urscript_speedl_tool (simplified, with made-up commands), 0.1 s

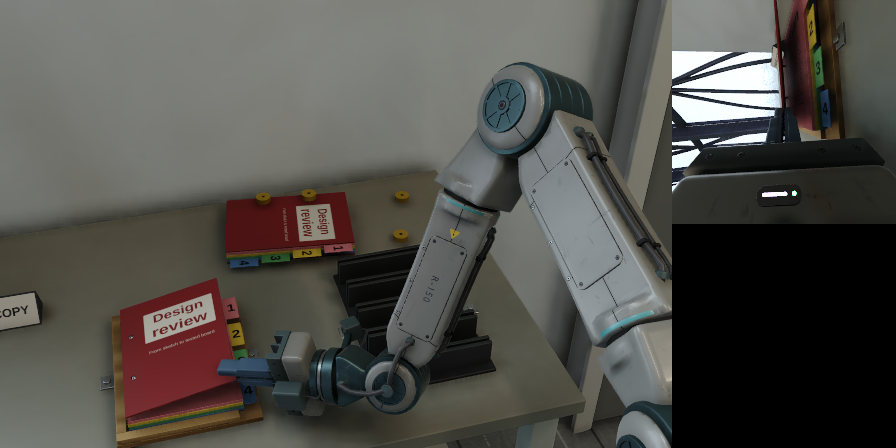R -155 782 761, -95 18 25, 20 98 5, 2. Base. Camera 848, -1 59 81, 100 2 0

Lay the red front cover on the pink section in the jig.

speedl(in_tool([0.000, 0.003, 0.001, 0.00, 0.00, 0.00]), a=5)
rq_move(255)
set_base([0.000, 0.000, 0.00])
